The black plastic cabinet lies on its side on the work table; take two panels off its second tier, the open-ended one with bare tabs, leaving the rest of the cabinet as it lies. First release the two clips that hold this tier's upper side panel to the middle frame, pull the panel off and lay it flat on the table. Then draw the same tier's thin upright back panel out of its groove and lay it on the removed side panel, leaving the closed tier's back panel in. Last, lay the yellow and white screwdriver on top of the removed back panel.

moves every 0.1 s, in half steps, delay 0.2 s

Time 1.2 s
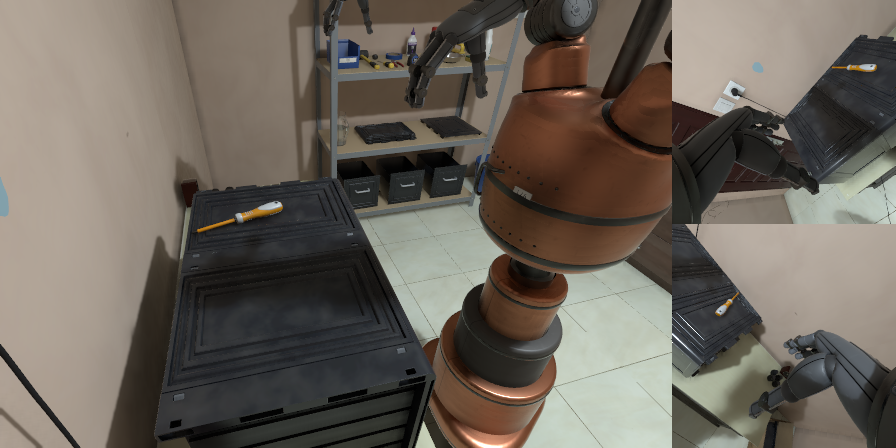C536 R512529484501600500403501475080t513490603i518589604m503590605r489590602e602450508 L539531365500600500597500525081t513510603i518411604m503411605r489410602e632449371

hold
E490498
E468495
E443491
E432489
E444491
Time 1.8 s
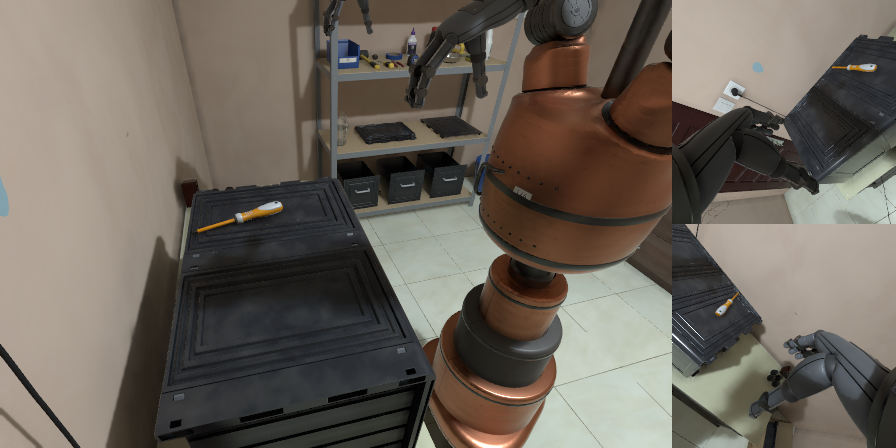C536 R512529484501600500403501475080t513490603i518589604m503590605r489590602e602450508 L539531365500600500597500525081t513510603i518411604m503411605r489410602e632449371

hold
hold
hold
hold
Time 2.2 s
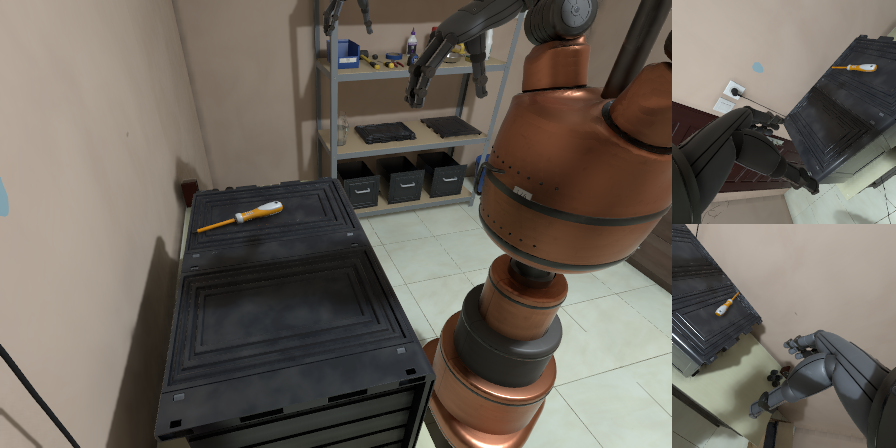C536 R512529484501600500403501475080t513490603i518589604m503590605r489590602e602450508 L539531365500600500597500525081t513510603i518411604m503411605r489410602e632449371

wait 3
R500502500 L500502500
R500508500e500510500 L500508500e500510500
R502520501e502520501 L500520500e500520500
R502528501e502530501 L502528501e502530501
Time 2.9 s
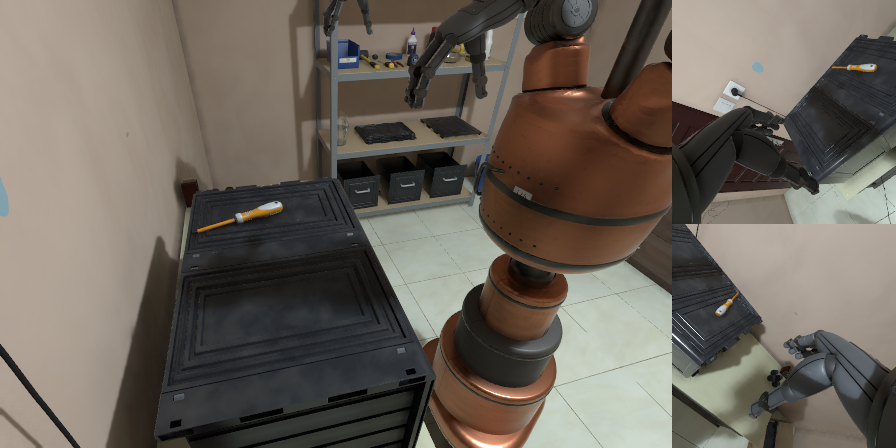C536 R512530484501600500403501475080t513490603i518589604m503590605r489590602e602450508 L539531365500600500597500525081t513510603i518411604m503411605r489410602e632449371

R500536500e500538500 L502536501e500536500
R500544500e498542499 L500544500e498542499
R500552500e496544499 L500554500e494544500
R500548500e498542499 L500548500e498542501
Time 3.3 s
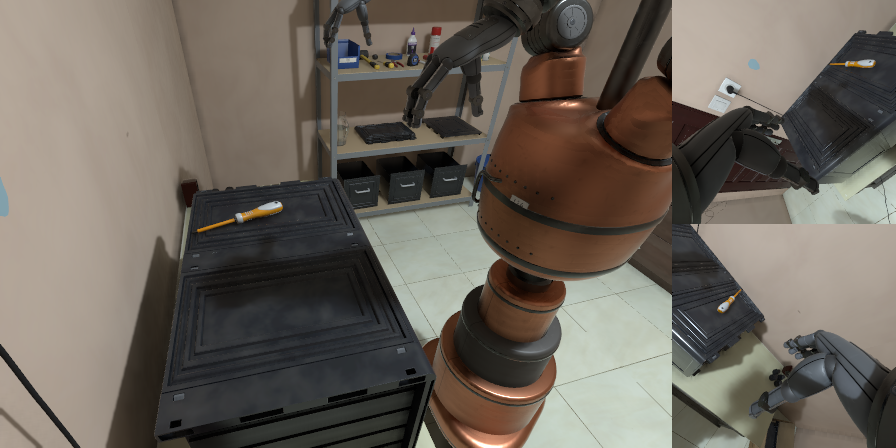C536 R512537484501600500403501475080t513490603i518589604m503590605r489590602e602456508 L539538365500600500597500525081t513510603i518411604m503411605r489410602e632455371

R500542500e500542500 L502540501e500542500
R502538501e502542501 L502538501e502542499
R502542501e500542500 L502544501e498544499
R502542501e500542500 L500542500e500542500
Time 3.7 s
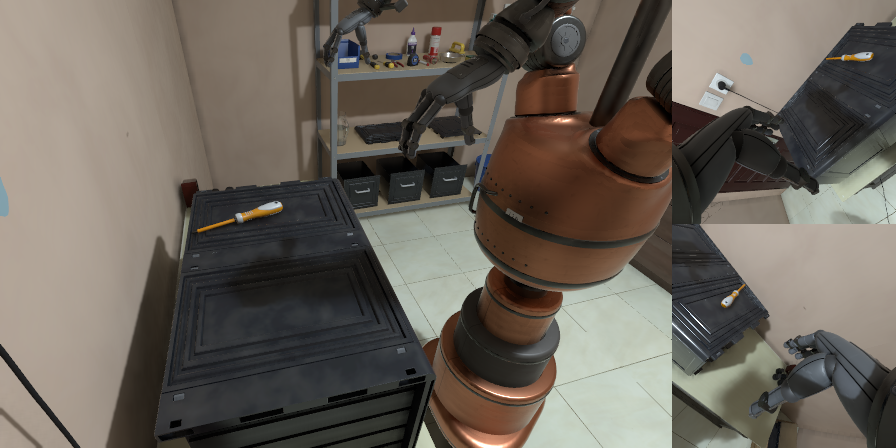C536 R512547484501600500403501475080t513490603i518589604m503590605r489590602e602465508 L539548365500600500597500525081t513510603i518411604m503411605r489410602e631464371

R500542500e500542500 L500542500e500542500
R500538500e500542500 L500540500e502542501
R500540500e500542500 L502540501e500542500
R500540500e500542500 L502538501e502542501
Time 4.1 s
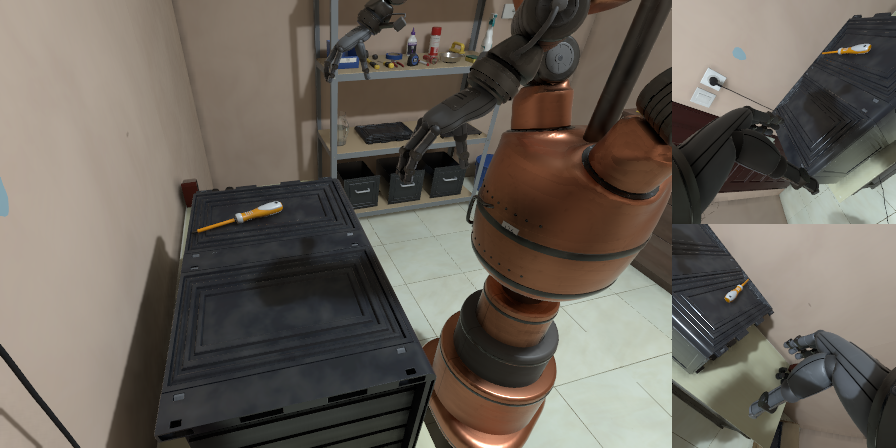C536 R512556484501600500403501475080t513490603i518589604m503590605r489590602e602474508 L539558365501600500597500525081t513510603i518411604m503411605r489410602e631474371

R502542501e500542500 L502540501e500542500
R500542500e500542500 L500542500e498542499
R500540500e500542500 L500540500e500542500
R500540500e502542501 L500540500e500542500
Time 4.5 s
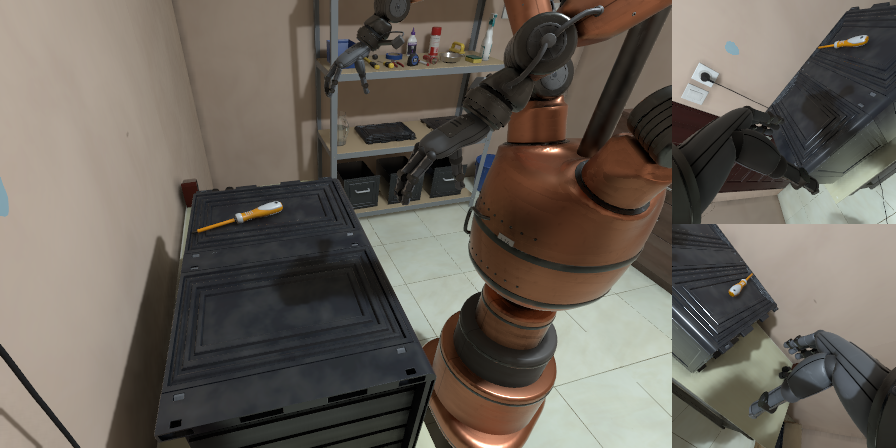C536 R512565484501600500403501475080t513490603i518589604m503590605r489590602e602483508 L539567365500600500597500525081t513510603i518411604m503411605r489410602e631483371

R502542501e500542500 L500542500e500542500
R502542501e500542500 L500542500e498542499
R500540500e500542500 L500542500e500542500
R500540500e500542500 L500540500e500542500
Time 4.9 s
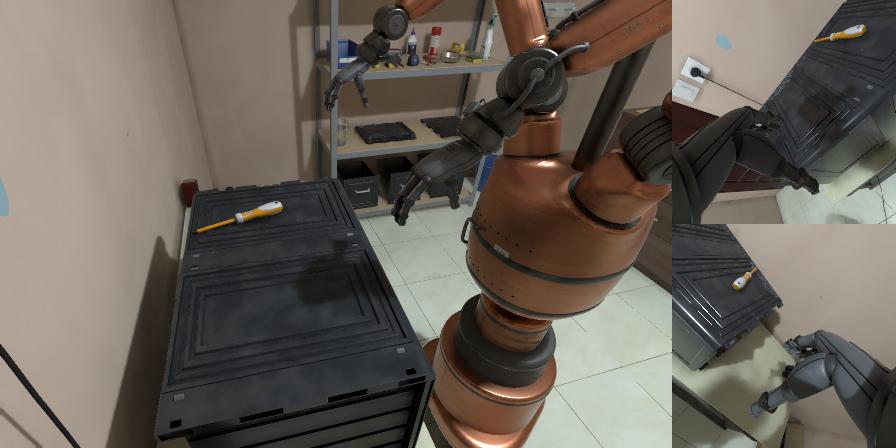C536 R512574484501600500403501475080t513490603i518589604m503590605r489590602e602492508 L539576365500600500597500525081t513510603i518411604m503411605r489410602e631492371

R500540500e500542500 L502540501e502542501
R500542500e500542500 L502540501e502542501
R502538501e502542501 L502540501e502542501
R502532501e504540501 L500532500e504540499
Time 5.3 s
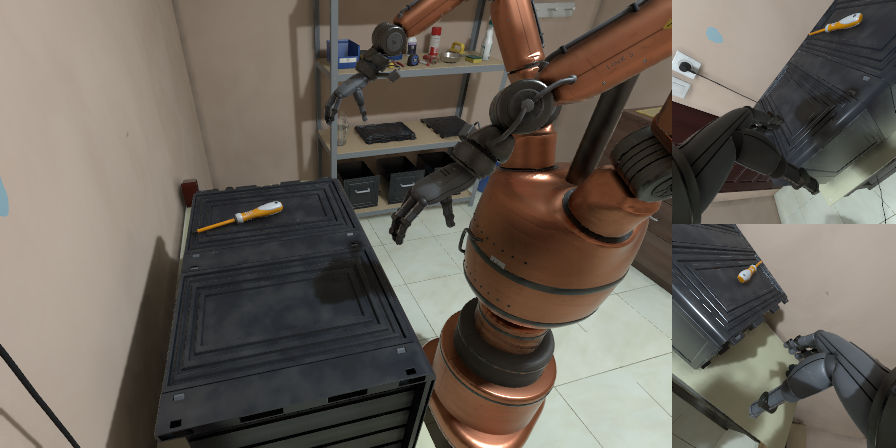C536 R512583484501600500403501475080t513490603i518589604m503590605r489590602e602501508 L539585365500600500597500525081t513510603i518411604m503411605r489410602e631501371

R500522500e504532501 L500522500e504532499
R500512500e502518501 L500512500e502518501
hold
hold
